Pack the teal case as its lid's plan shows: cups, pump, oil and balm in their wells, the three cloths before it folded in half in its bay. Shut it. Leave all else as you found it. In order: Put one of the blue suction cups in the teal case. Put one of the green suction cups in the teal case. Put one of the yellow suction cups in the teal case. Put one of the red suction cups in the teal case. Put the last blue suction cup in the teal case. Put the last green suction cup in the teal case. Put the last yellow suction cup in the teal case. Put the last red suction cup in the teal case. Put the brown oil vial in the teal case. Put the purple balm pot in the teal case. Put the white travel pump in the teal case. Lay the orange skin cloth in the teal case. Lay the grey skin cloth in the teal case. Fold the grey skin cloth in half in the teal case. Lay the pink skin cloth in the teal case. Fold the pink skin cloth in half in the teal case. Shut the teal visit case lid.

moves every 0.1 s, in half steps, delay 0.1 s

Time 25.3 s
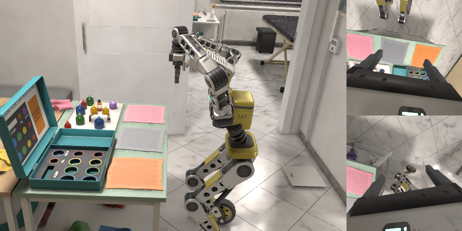C526 R539687820500600500585500552110e605656806 L511642646500600500493500400110e550622596

B508500500
B509500500
B510500501
B510500501
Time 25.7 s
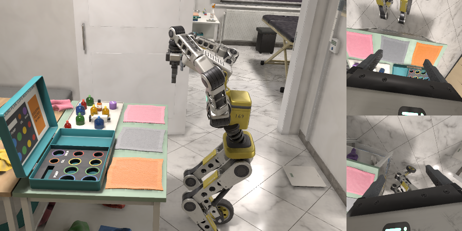C526 R535687821500600500585500552110e602656806 L508642646500600500493500400110e547622597

B510500500
B510500500
B510500500
B509500500
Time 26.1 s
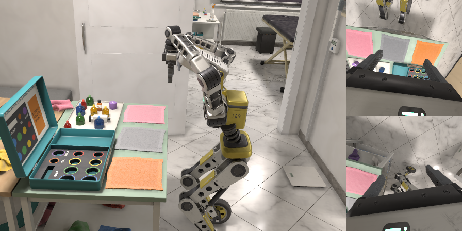C526 R530687821500600500585500552110e596656807 L503642646500600500494500400110e542622597

B509500500
B508500500
B506500500
B505500500
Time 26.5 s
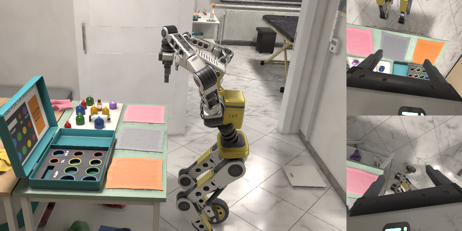C526 R527687821500600500585500552110e593656807 L499642647500600500494500400110e539622597

B504500500
hold
B501500500
hold
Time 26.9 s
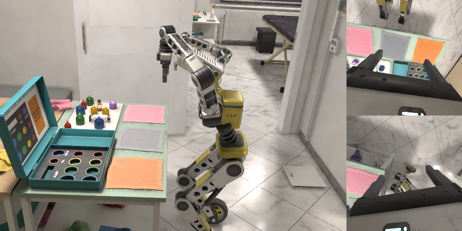C526 R525687821500600500585500552110e592656807 L497642647500600500494500400110e537622597

hold
hold
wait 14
E499500
E486493
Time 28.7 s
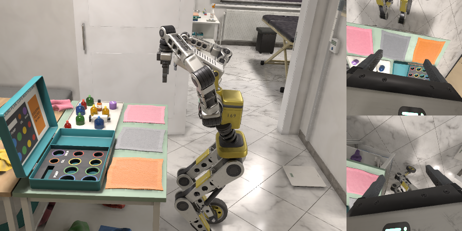C526 R525687821500600500585500552110e592656807 L497642647500600500494500400110e537622597

E460478
E427459
E395442
E371429
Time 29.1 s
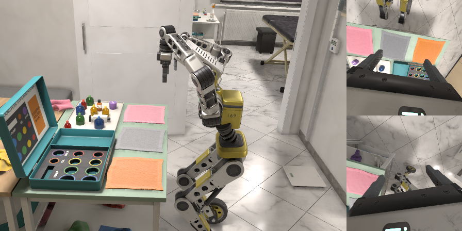C526 R525687821500600500585500552110e592656807 L497642647500600500494500400110e537622597

E359423
E360423
E374431
E401446
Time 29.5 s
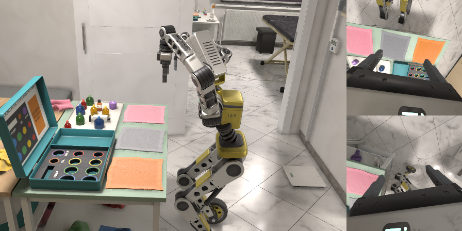C526 R525687821500600500585500552110e592656807 L498642647500600500494500400110e537622597

E436465
hold
hold
hold
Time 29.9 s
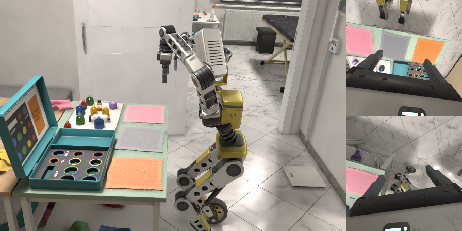C526 R525687821500600500585500552110e592656807 L497642647500600500494500400110e537622597

hold
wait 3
B500500502
B500500507
B500500514
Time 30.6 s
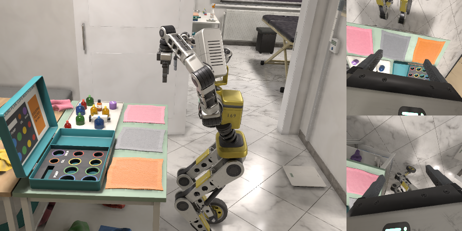C526 R525687821500600500585500552110e591656807 L498642647500600500494500400110e537622597

B500500521
R498500499 B500500527
B500500533
B500500539
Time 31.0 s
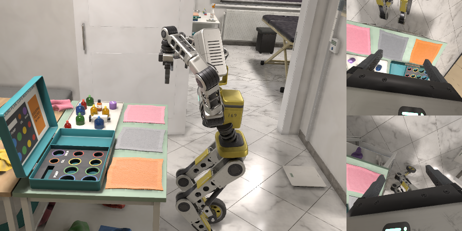C526 R515687817500600500581500558110e581656808 L501642641500600500501500400110e545622595

L501500498 B500500545
B500500551
B500500556
R498500499 B500500561
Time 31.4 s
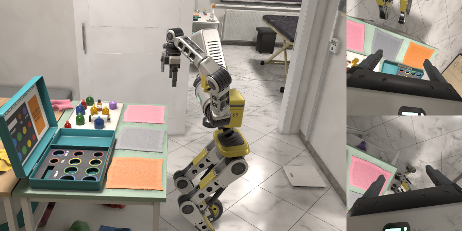C526 R497687808500600500572500569110e563656808 L508642631500600500515500401110e560622591

B500500565
B500500569
B500500572
B500500576
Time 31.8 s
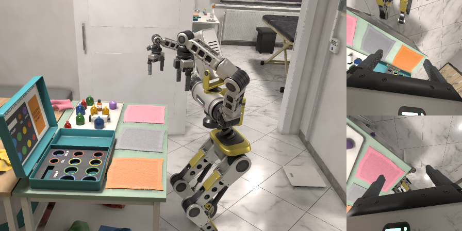C526 R474687790500600500557500582110e538656804 L521642620500600500535500406110e580622591

B500500578
B500500580
B500500582
L502500499 B500500584
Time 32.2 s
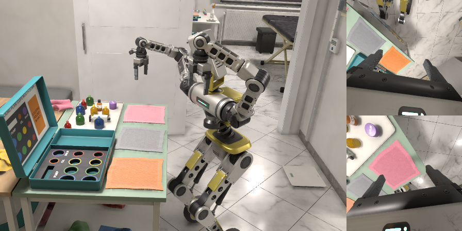C526 R453687764500600500535500594110e510656792 L539642609500600500556500417110e604622596

B500500584
B500500584
B500500584
B500500583
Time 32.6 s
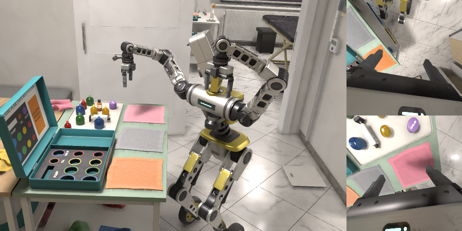C526 R439687735500600500513500599110e492656778 L558642604500600500573500432110e621622604

B500500581
B500500579
B500500576
B500500573
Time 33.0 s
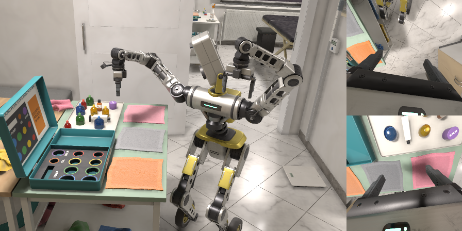C526 R431687696500600500485500599110e468656749 L581642603500600500589500455110e644622623

B500500570
B500500566
L498500500 B500500562
B500500557
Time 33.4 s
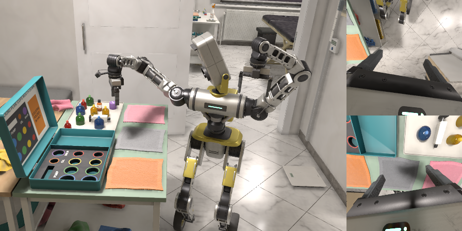C526 R432687670500600500467500594110e460656732 L597642607500600500596500472110e654622635

B500500552
B500500546
B500500541
R499500502 B500500535
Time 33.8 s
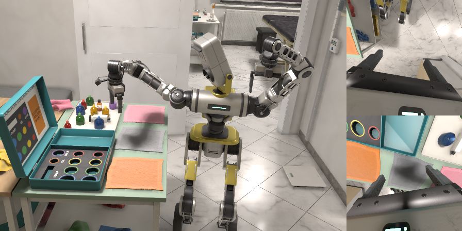C526 R437687648500600500452500588110e454656713 L610642612500600500599500488110e661622649

B500500529
B500500522
B500500516
R499500502 L498500499 B500500509
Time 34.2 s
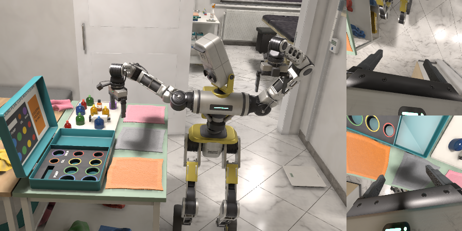C526 R441687635500600500444500583110e452656701 L617642616500600500600500498110e665622658

hold
hold
hold
hold
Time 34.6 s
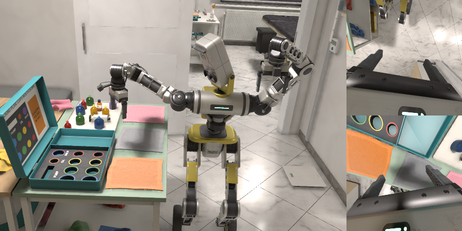C526 R442687634500600500443500582110e452656701 L617642616500600500600500499110e665622658

R477508535498512508470e529478540
R453514572497524514500e549476575
R446514589496528516500
R446516587498526517500e536516569
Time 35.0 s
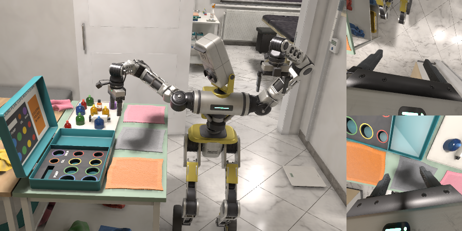C526 R434689646492600499456497590080e460653713 L618642616500600500600500499110e665622658

R445518584497526519500e535524563
R446516587497528519500e539520559
R447516588498528517500e538520552
R446514587500528518500e526542545
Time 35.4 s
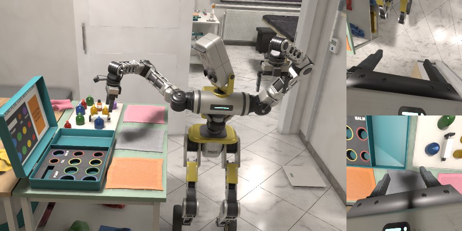C526 R423693663480598499473495596080e466657724 L617642616500600500600500499110e665622658

R446516587499528520500e520552540
R446516587497528519500e522550536
R446514587498528517500e514562530
R446514587498526517500e503578520
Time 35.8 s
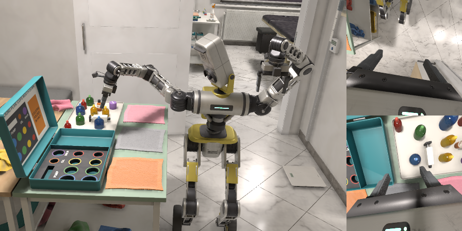C526 R411696682467594503494495600080e472667733 L618642616500600500600500499110e665622658

R446516587498526517500e502586514
R447516588497528519500e499584506 Le499498502
R447514588497528519500e500574500
R453514581498526517500e498562495
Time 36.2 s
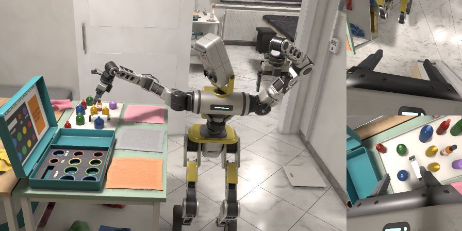C526 R398700704455589509518499598080e472688736 L617642616500600500600500499110e664622659

R471508550500516509500e497536494
R489502517
R497496501501500503500
hold
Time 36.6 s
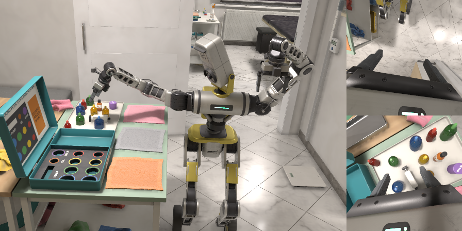C526 R394701710452587512525500597080e472693735 L617642616500600500600500499110e665622659

R501500498
L500494500
Re497504496 L500484500e501486498
Re497506492 L500476500e503474499
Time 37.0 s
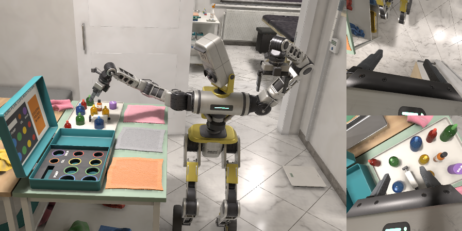C526 R394701710452587512525500597080e472694735 L618641616500600500600500499110e664621659

Re498506490 L500472500e503468499
Re499508488 L500470500e502468501
Re499508488 L500472500e500470500
R500500500e498506490 L500478500e500478500
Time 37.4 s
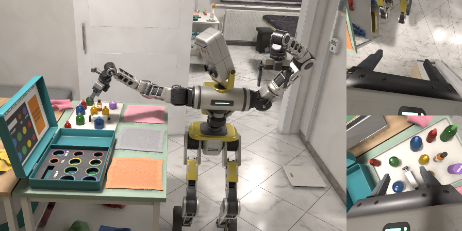C526 R394701710451587512525500597080e472695733 L617634616500600500600500499110e665614659

Re499502493 L500486500e500486500
hold
hold
hold
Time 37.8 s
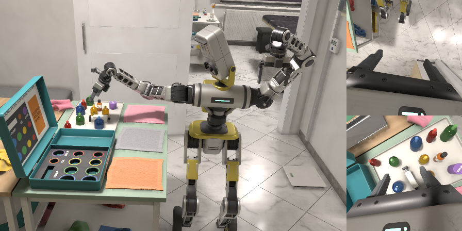C526 R394701710452587512525500597080e472696732 L617633616500600500600500499110e665612659

hold
R478508520502514501497
R457518539503528504500
R449522546503532504497
R449520546503532504497
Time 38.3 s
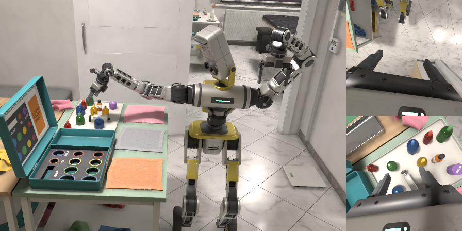C526 R390703714452586518535500594077e471695731 L617633616500600500600500499110e665612659

R449520546503532504497
R449522546503532504497e467494472
R449520546503534504497e467490469
R450520544503534504500
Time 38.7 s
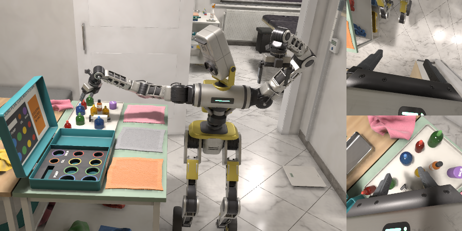C526 R377709726457585532559499581069e463691725 L617633616500600500600500499110e665612659

R450520544503532504500e467464472
R454522541502530505500e469460473
R473520526503518504500e482472484
R491518509501506503500e498492499
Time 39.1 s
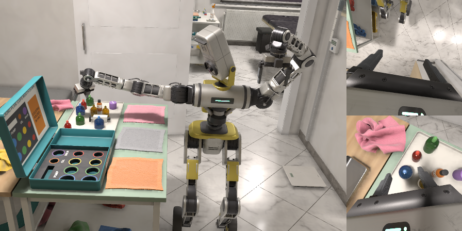C526 R367713735464583542576499565069e457684720 L617632616500600500600500499110e665612659

R497512501e503500504
R500504500500500500500
hold
hold
